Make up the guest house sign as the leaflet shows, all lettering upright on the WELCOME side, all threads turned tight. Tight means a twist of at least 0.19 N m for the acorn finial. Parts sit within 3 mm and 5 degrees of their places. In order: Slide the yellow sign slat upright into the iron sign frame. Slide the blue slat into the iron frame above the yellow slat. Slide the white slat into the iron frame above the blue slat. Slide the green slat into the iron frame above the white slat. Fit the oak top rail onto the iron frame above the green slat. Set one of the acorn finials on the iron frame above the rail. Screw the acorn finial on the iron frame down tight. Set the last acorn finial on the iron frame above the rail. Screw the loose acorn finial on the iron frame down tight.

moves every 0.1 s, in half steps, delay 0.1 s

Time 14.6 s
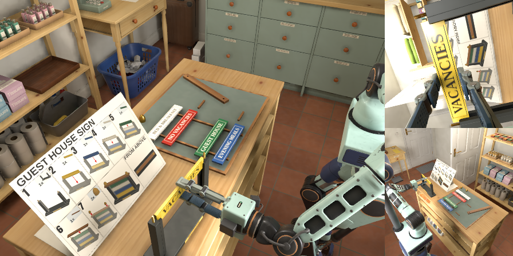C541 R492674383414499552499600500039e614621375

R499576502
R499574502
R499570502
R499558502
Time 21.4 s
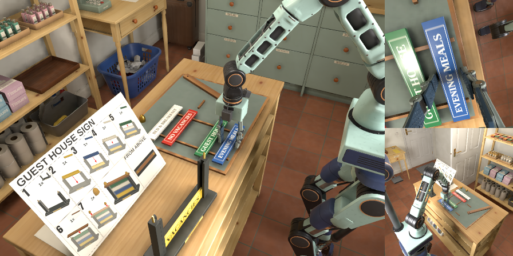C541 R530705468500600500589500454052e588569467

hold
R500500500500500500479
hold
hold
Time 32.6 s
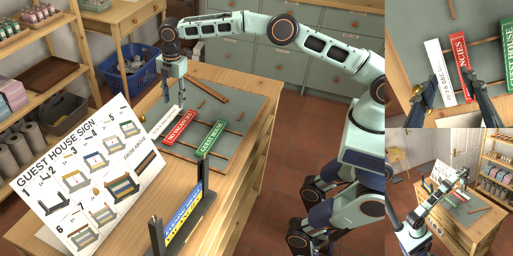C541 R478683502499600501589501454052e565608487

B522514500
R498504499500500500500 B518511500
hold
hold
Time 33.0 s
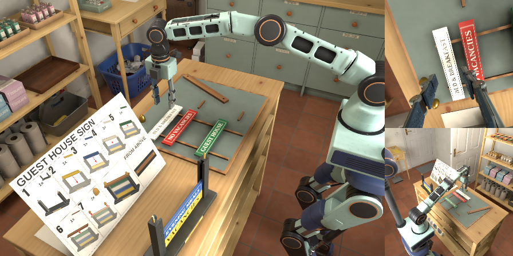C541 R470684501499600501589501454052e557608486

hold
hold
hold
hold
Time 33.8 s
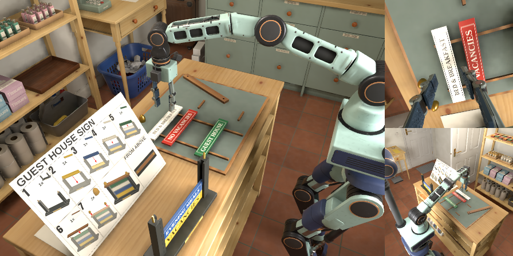C541 R470690501499600501589501454052e557610486

R497568492
R496562494
R498546499
R500530500
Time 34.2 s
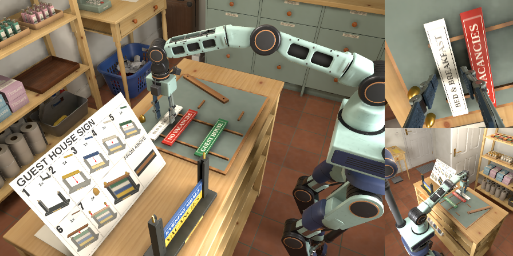C541 R469703500500600500589500454052e554617486

R500516500
hold
hold
R500500500500500500479
hold
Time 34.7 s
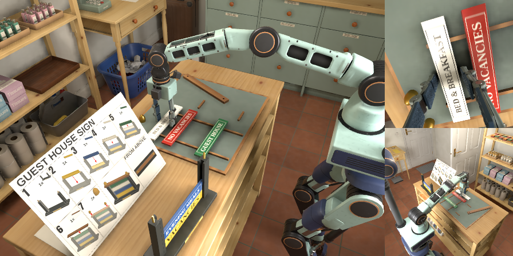C541 R469705500500600500589500454052e554617486

hold
hold
hold
hold
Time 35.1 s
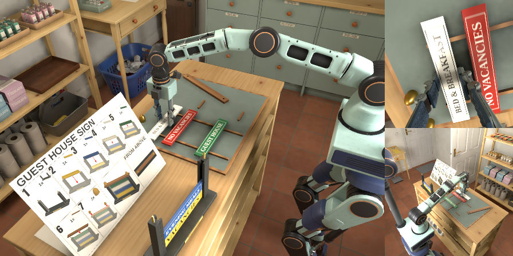C541 R469705500500600500589500454039e554617486

R500496500
R500482500499500502490
R501462498501500503500
R506438490506500502500
R512422472509502504500
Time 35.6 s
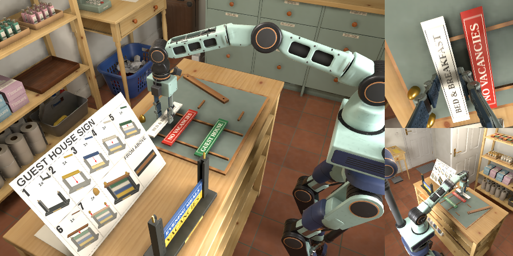C541 R470698499499600502589502454039e556610486

R522422448515502506500
R532428429523500507500
R539434419527500509500
R541436417526502511500
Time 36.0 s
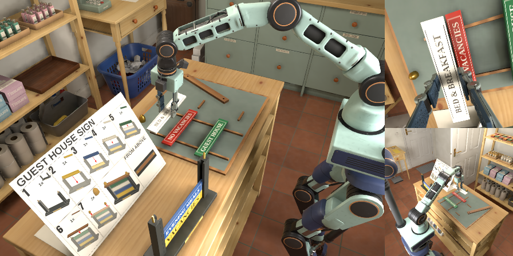C541 R476682485492598517588515455039e565586475

R541440417524502515500
R541442417526502515500
R542442416527500518500
R543444414526500520500
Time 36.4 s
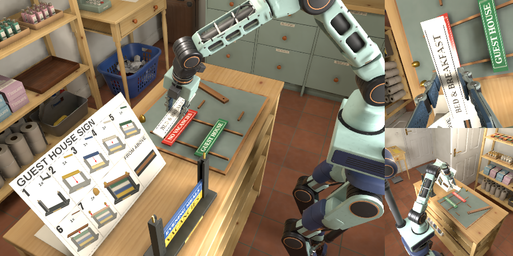C541 R485669467479591536584535459039e578570458

R543448414527500524500
R537454416526500526500e548470438
R533460416525500528500e539482443
R528466418524500530500e530490443
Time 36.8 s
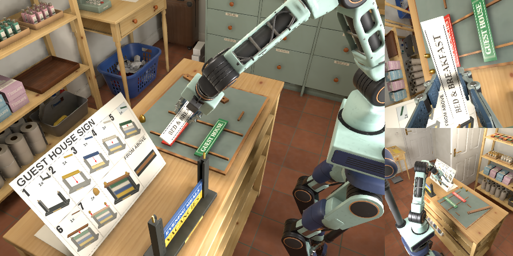C541 R493658448462577552574559468039e590562444

R521472420522498531500
R517478418519496532500
R512484420518496534500
R506488422516494535500
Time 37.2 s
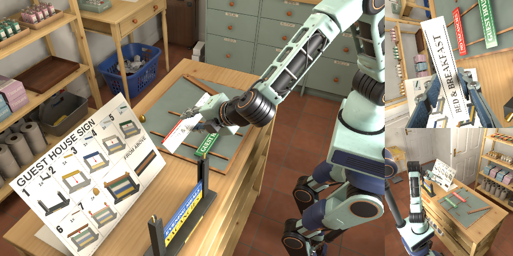C541 R497653431444556560558579480039e593563432

R503490421514492534500
R502492418514492534500
R498496417513492536500
R495498418511490537500
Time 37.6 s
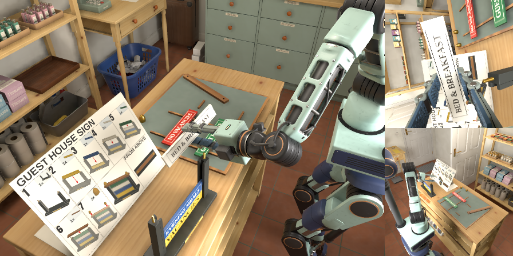C541 R498651413429534561536593491039e592570419

R496498416509488536500
R496498416507488535500
R497500420505488535500
R497500429505490530500
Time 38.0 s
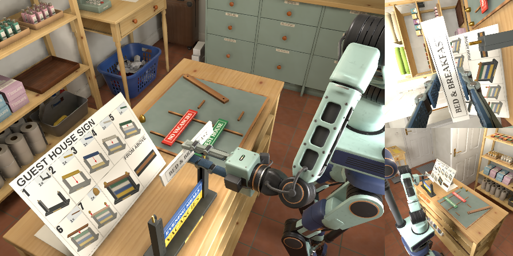C541 R497651395418510556511599498039e591581404

R499500450504492521500
R499500467503494514500
R500500485501496507500
hold
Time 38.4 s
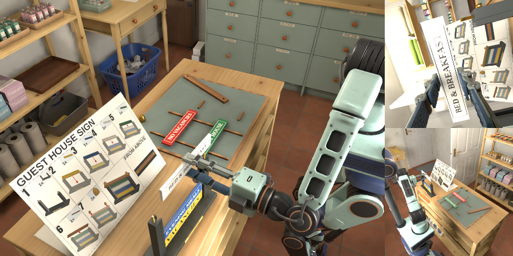C541 R497651387415499553499600500039e591587398

hold
hold
hold
R500500500
B496498500
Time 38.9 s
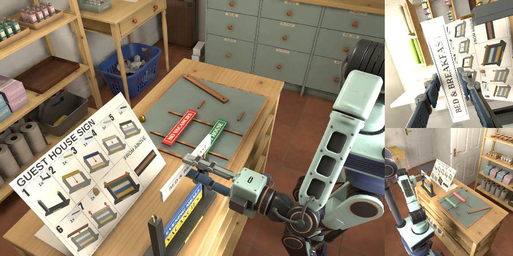C541 R497651387415499552499600500039e591587398

B488493500
B479487500
B478486501
B487492501
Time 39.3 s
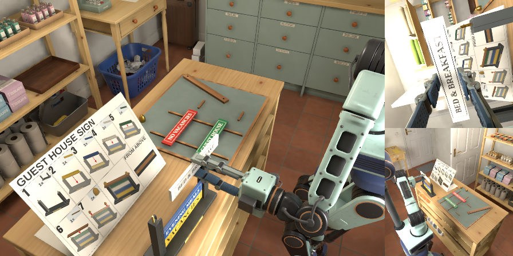C541 R506651387415499552499600500039e600587399

hold
hold
hold
hold
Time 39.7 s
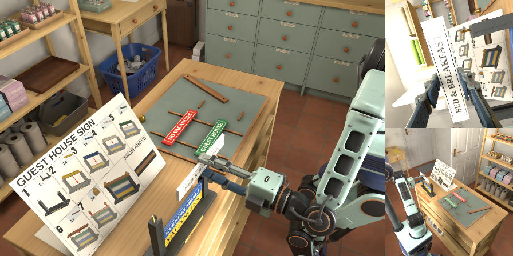C541 R506651387415499552499600500039e601587399

hold
R488510493501500498500
R473520487503500499500
R457534480503500497500
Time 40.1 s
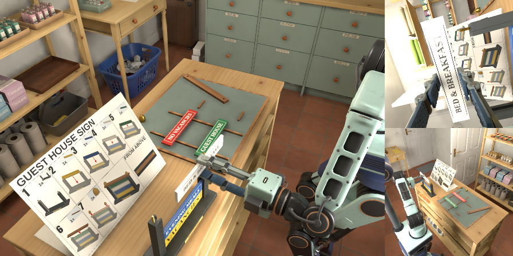C541 R504653386415499553500600501039e599590398

R448540478504498495500
R452536491506498496500
R460528503506498496500
R478524506
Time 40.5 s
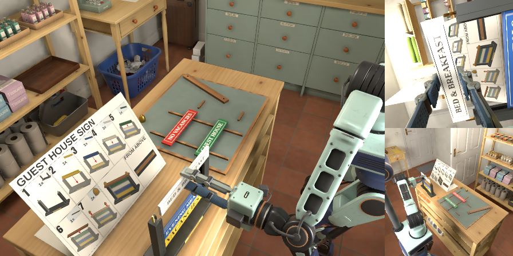C541 R493661384415500553503600505039e594600395

R493520501
R500514496
R496506494
R497508497497500503500
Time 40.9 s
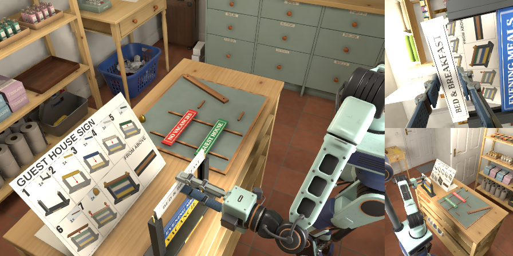C541 R492664383415500552503600505039e593602395

R500514500492500503500
R502522501492500503500
R502532501494500504500
R500544500
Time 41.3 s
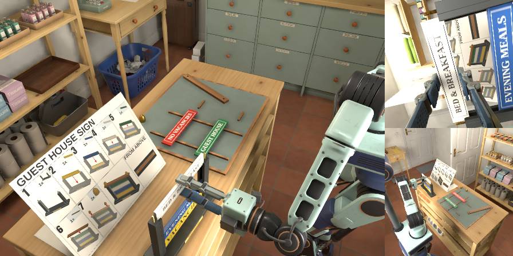C541 R492668384415500552500600500039e592605394

R500552500
R500550500
R500534500500500500513
hold
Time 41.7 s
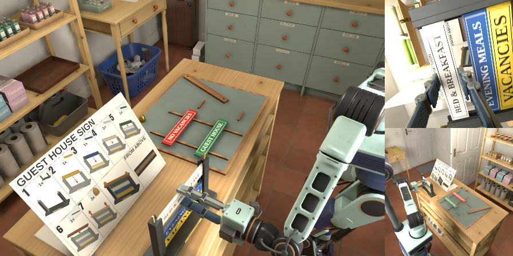C541 R492678383415500552499600500039e590613391

R499496502
R499492502498500495500
R497496503492500488500
R497498503485500479500
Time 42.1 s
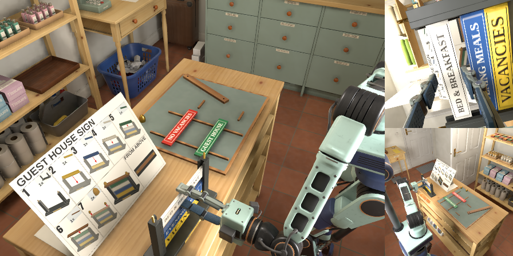C541 R492677384415504552503600497052e590610393

R496500505482500471500
R494498504481500468500
R495500502481500468500
R496502500479500467500
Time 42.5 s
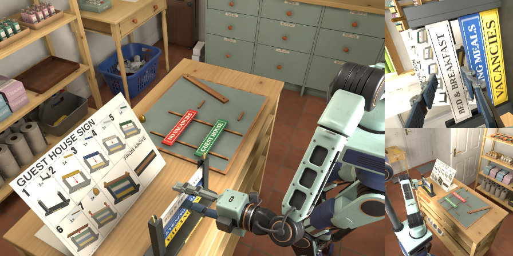C541 R491677385419530550526595484052e588598401

R497502501479500467500
R497504503479500467500
R497506501480500470500
R501510498483500473500
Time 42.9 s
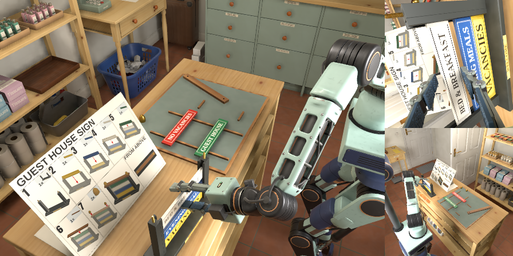C541 R490678385429556544547583470052e585590411

R504512495486498477500
R503510497491498485500
hold
hold
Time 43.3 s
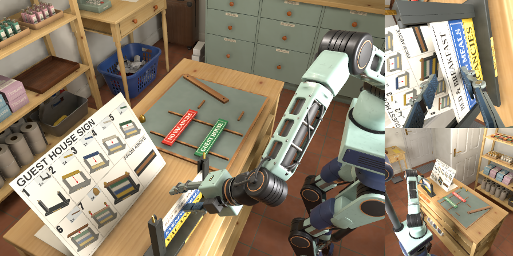C541 R490680385436566539556575465052e583589416

hold
R511488494
R524474490
R542456498500502496500e518464519
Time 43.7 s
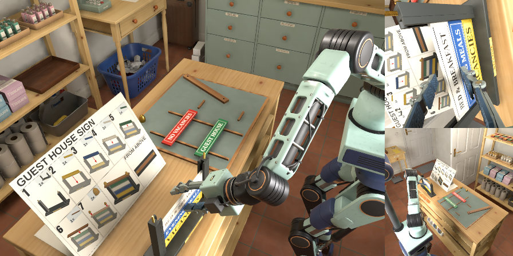C541 R493678383436566539556575465052e585587416

R553446518499502491500
R549446553498502484500
R542452581498504480500
R536460600497504477500
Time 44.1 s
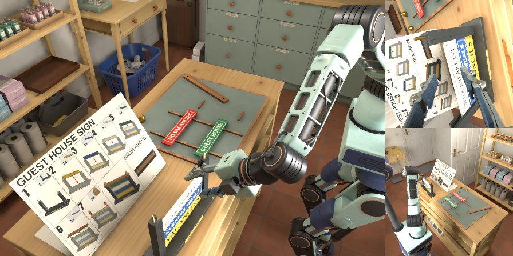C541 R503666393443573539563569464052e591574427

R535464602496504474500
R535468603496502474500
R535476603495502472500
R531490606491502470500
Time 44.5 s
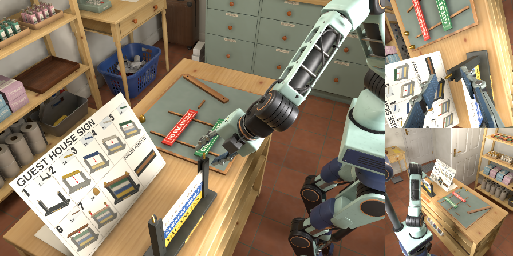C541 R511660415458583536574555461052e598563443

R527500607486502470500
R519516610485502470500
R510528606484500471500
R501544602481500473500
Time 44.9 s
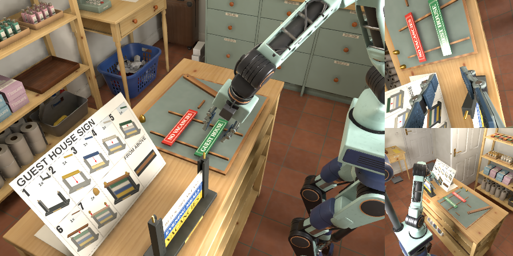C541 R515663439477594527584533456052e601560457

R497552596480500476500
R494558593480498481500
R494560591479498483500
R496558583480498485500
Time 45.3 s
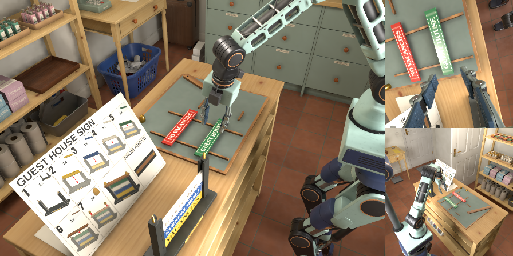C541 R514675459493599511588512453052e594565472

R496550572481498488500
R498536551486498492500
R499524534491500496500
R498512514496500498500
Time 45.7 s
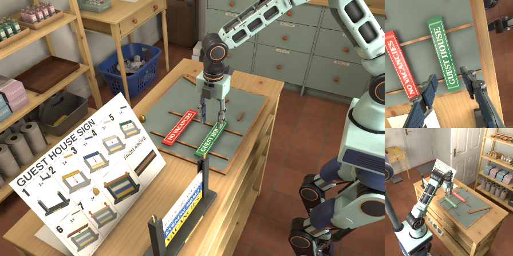C541 R513684471500600500589500454052e590572483

hold
hold
hold
hold
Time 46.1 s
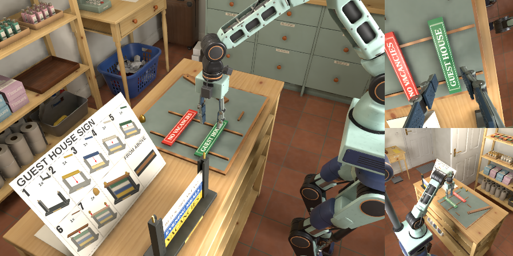C541 R513684472500600500589500454052e590572483

B500495500
B500487500
B500481500
B500482500
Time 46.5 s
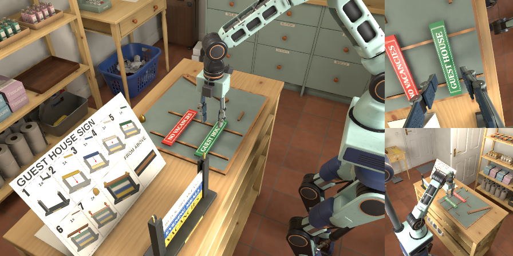C541 R515684476500600500589500454052e592572487

R500500500 B501489500
hold
hold
hold
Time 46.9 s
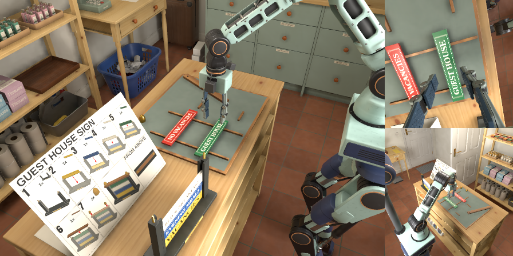C541 R516684478500600500589500454052e593572490

hold
hold
hold
R499514497
R498530495
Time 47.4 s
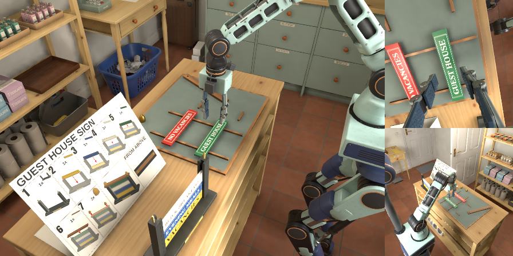C541 R516685478500600500589500454052e592573490

R497552492
R495564491
R497568492
R496562494
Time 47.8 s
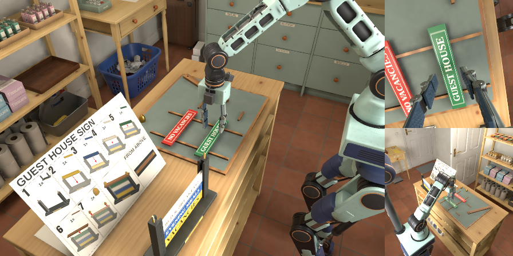C541 R515698477500600500589500454052e586578490

R499548497
R500532500
R500514500
hold
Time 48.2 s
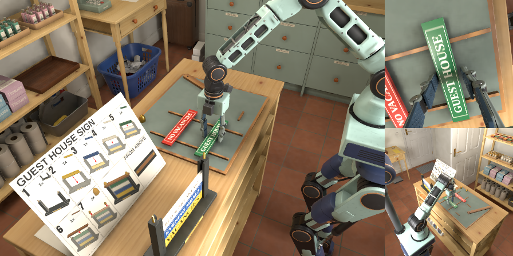C541 R515705476500600500589500454052e583582490

hold
R500500500
R500500500500500500479
hold
hold
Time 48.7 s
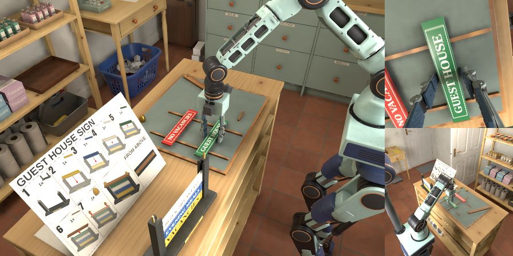C541 R515705476500600500589500454047e583582490

hold
hold
hold
R500498500
R500482500
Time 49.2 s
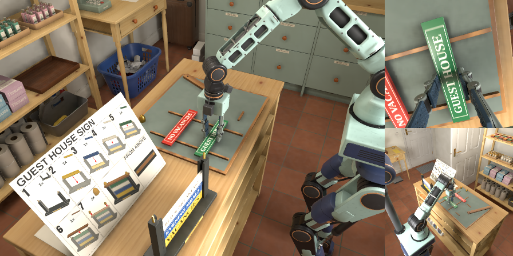C541 R515705476500600500589500454039e583582490

R501462498
R499436491506500502500
R498420480510500506500
R495412461520502510500
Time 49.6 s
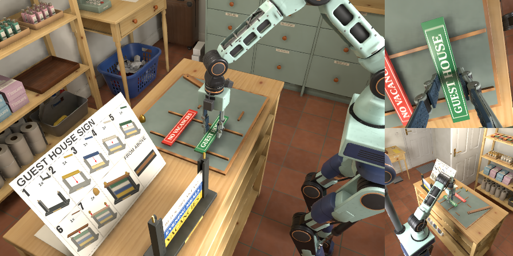C541 R515695475498600502589503454039e589574486

R494414448528502516500
R492416436533502520500
R493420434533502520500
R493426434532502522500
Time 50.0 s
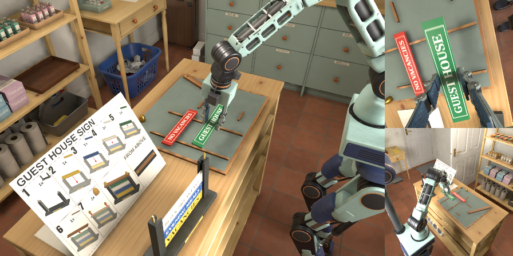C541 R513676463485596522586524455039e597564468

R490432435529500523500
R491438433528500527500
R493444434527500529500
R492452432526498531500
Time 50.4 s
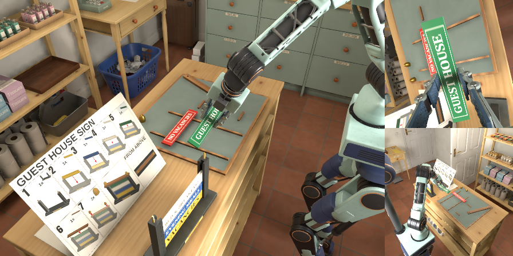C541 R512662449468585542579548462039e603561455

R490458431524498532500
R490466431521498533500
R490472431521498533500
R491480429520496535500e488524445
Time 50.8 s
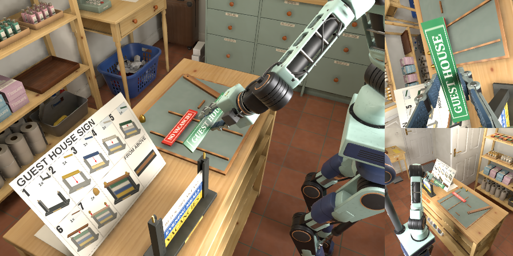C541 R510653433449567555565571473039e604563442

R490488431518494534500
R489496428516494535500
R490500426513494536500
R492506425513492536500
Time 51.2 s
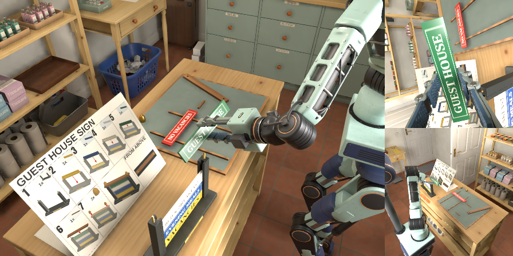C541 R508651418433544560545588485039e601571429

R493508423512490538500
R493512423511490537500
R493516423509490536500
R495518429508490534500
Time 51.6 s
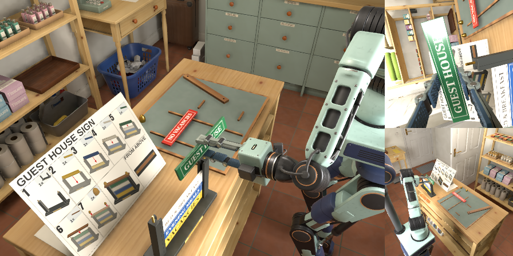C541 R506653401421519558520598495039e599583413

R498516438507490529500
R500512454506492522500
R500508470503494514500
R499502487501496507500
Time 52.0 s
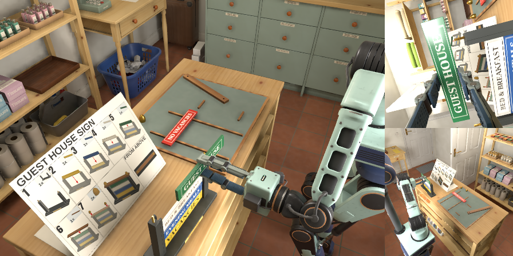C541 R506656389415500553500600500039e599594404

hold
R500500500
hold
R498500499
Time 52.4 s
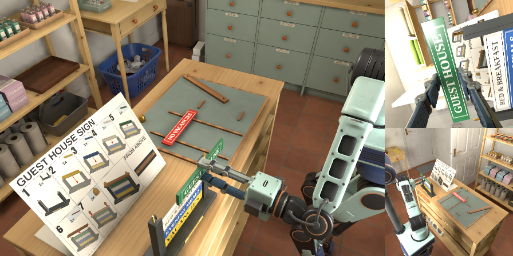C541 R506656388415499552499600500039e599594404

R488504493501500498500
R476508485503500497500
R458514480505500498500
R448518480506498496500
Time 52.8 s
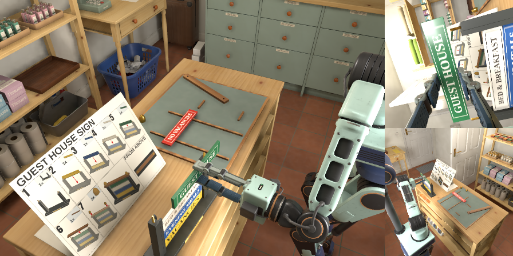C541 R501657385415499553500600502039e597599402

R450518490
R462518502503498497500
R480520507
R493520501
